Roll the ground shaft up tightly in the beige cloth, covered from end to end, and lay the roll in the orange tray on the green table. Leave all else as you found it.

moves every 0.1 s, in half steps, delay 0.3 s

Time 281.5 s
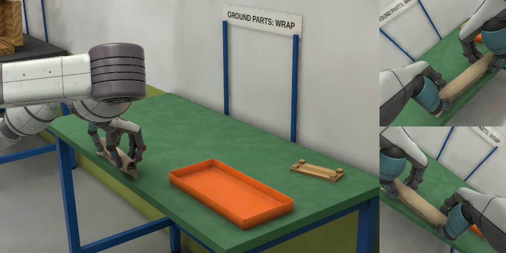C520 R445671654503600502581497559020t525535653i534577655m507573655e458573536 L426672691504600501406504465022t526469654i535425656m507428656e308679717

hold
hold
hold
hold
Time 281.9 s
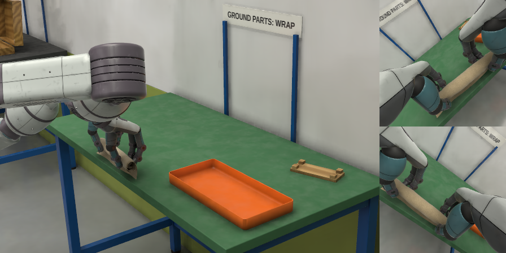C520 R445671654503600502581496559020t525535653i534577655m507573655e458573536 L426673691504600501406504465022t526469654i535425656m507428656e308679717

hold
R514484497 L513484495
R530470491 L530470491
R543460485 L543460485m501520489
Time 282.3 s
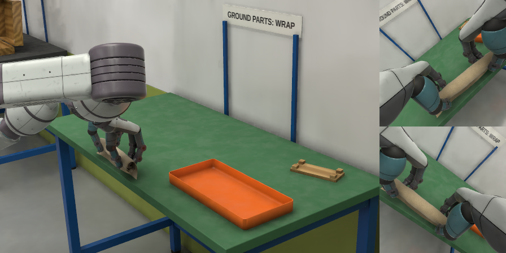C520 R445671654503600502581496559020t525535653i534577655m507573655e458573536 L426672691504600501406504465022t526469654i535425656m507428656e308679717

R550460479 L548460477
R559464468 L557464465
R566476456500498500500 L562476454t500455484e572464493
R570488445 L567488441500498500500e569440517
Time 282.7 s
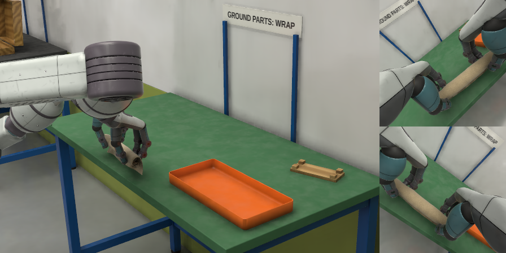C520 R452666652503600502581497559020t525535653i534577655m507573655e456570529 L433667689504600501406504465022t526469654i535425656m510428656e319676715

R572498441500498500500 L570496436e567422532
R573498439502496501500 L570498436500498500500m495520489e567432515
R571500438 L570498436i495524491e569460481
R571498438501498498500 L570498436m497521489e568480456
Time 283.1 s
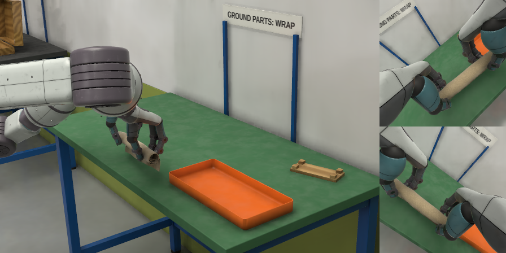C520 R466662642503600502580497560020t525535653i534577655m507574655e450572513 L447663679503600501407503464022t526469654i535425656m512429656e334664717

R573498439501498498500 L570498436501498498500e565486447
R573498439 L570498436e562484443
R573498439500498500500 L570498436499498497500e561480441
R573500439500498500500 L569498433t500454483e561464456
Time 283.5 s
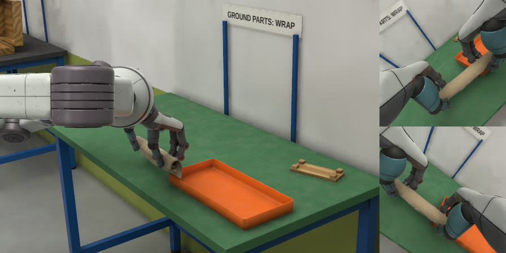C520 R482662629503600502579496562020t525535653i534577655m507574655e443577500 L462664665502600501407503463022t526470654i534426656m511429655e349658709

R573500439500498500500 L569500433e563434478
R573498439 L570498434501498498500e567408491
R572496441501498498500 L568498435e566398486
R570498440501496498500 L566500434e564398476
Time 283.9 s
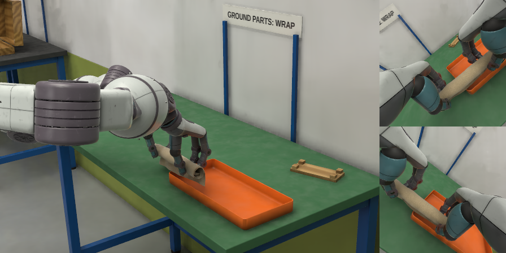C520 R498663615502600502578497563020t524535653i534577655m507574655e438581491 L477664651503600501408503461022t526470654i534426656m513429655e363649700

R570498440 L568498435498500499500e563400463
R569498442500498500500 L567498437498498499500e557408450
R565498447500498500500 L561498441e551418443
R551496460 L547496454e537436452
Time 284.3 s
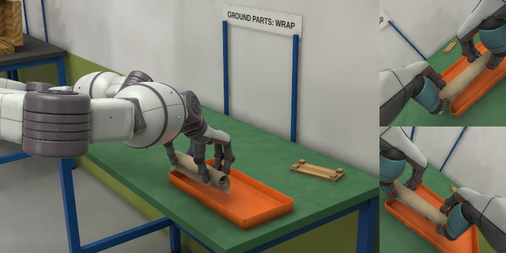C520 R513663602503600502576496564020t524535653i534577655m507574655e435583487 L492665638503600502409503459022t526470654i534426656m513429655e377627694

R532496474 L530496469e524454467
R513494488 L515496485499500497500e511474485
hold
hold
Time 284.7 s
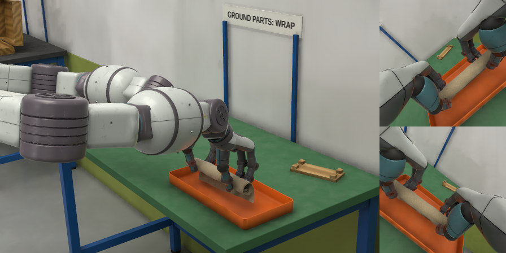C520 R526664591502600503576496565020t524535653i534577655m507574655e435584487 L504665627502600502409503458022t526470654i534426656m513429655e386613684

hold
hold
hold
hold
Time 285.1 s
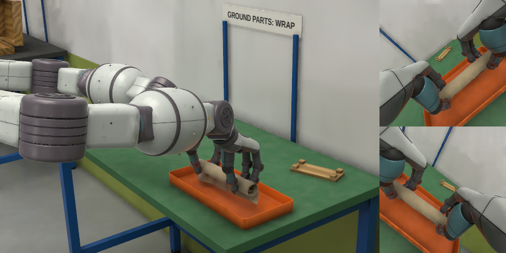C520 R527664590503600503576496565020t524535653i534577655m507574655e434584487 L505665626504600502410504457022t526470654i534426656m513429656e386612683

hold
hold
hold
hold
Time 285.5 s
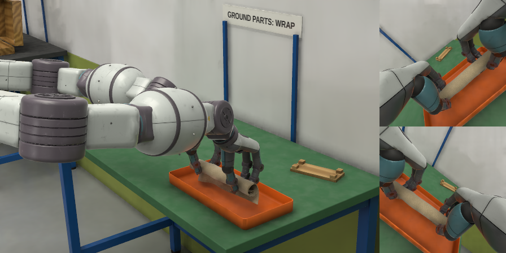C520 R527664590503600503576496565020t524535653i534577655m507574655e434584487 L505665626504600502410504457023t526470654i534426656m513429656e386612683

hold
hold
hold
hold
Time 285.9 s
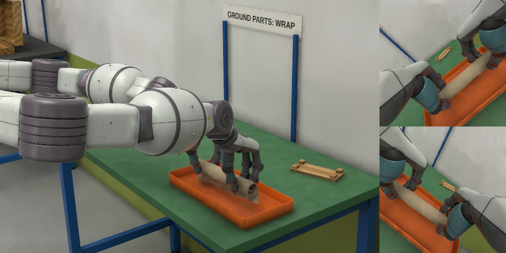C520 R527664590503600503576496565020t524535653i534577655m507574655e434584487 L505665626504600502410504457022t526470654i534426656m513429656e386612683

hold
hold
hold
hold
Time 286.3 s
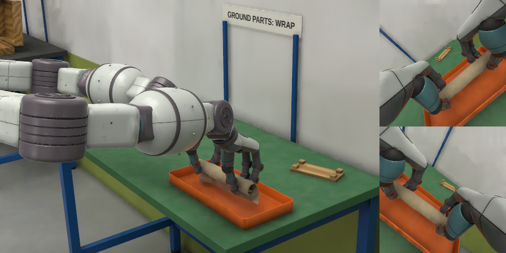C520 R527664590503600503576496565020t523535653i534577655m507574655e434584487 L505665626504600502410504457023t526470654i534426656m513429656e386612683

hold
hold
hold
R500496500
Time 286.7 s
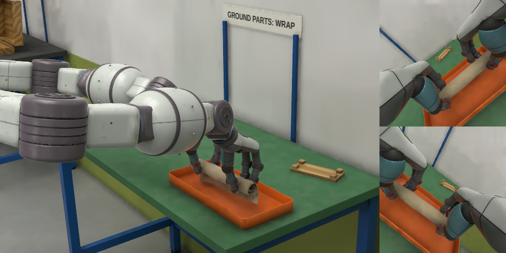C520 R527664590503600503576496565020t523535653i534577655m507574655e434584487 L505665626504600502410504457022t526470654i534426656m513429656e386612683

L498496499
hold
hold
hold
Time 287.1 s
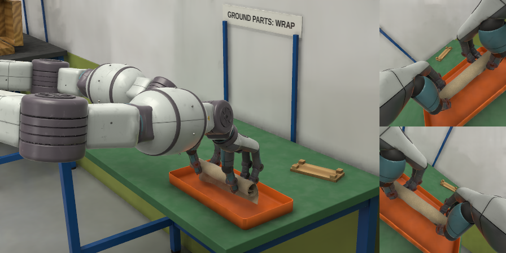C520 R527664591503600503576496565020t524535653i534577655m507574655e435584487 L505665626504600502410504457022t526470654i534426656m513429656e386612683

hold
hold
L499496502500502500500
hold
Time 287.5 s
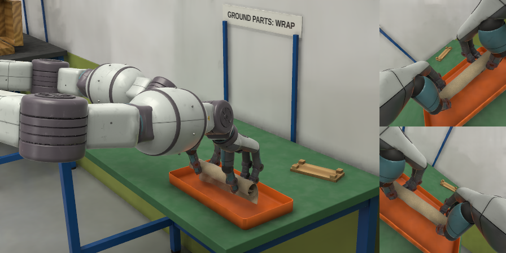C520 R527664590503600503576496565020t524535653i534577655m507574655e434584487 L505665626504600502410504457023t526470654i534426656m513429656e386612683

L498496499
hold
hold
hold
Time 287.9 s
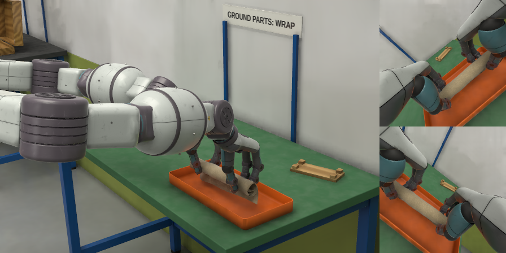C520 R527663591503600502576496565020t524535653i534577655m507574655e435584487 L505665626503600502409504458023t526470654i534426656m513428656e386612683

hold
hold
hold
hold
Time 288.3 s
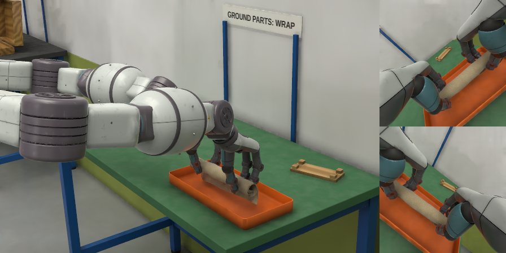C520 R527664590503600502576496565020t524535653i534577655m507574655e435584487 L505665626503600502409504458022t526470654i534426656m513429656e386612683

hold
hold
hold
hold
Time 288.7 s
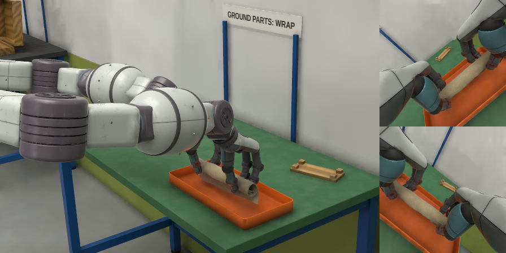C520 R527664590503600502576496565020t524535653i534577655m507574655e435584487 L505665626503600502409504458022t526470654i534426656m513429656e386612683

hold
hold
hold
hold
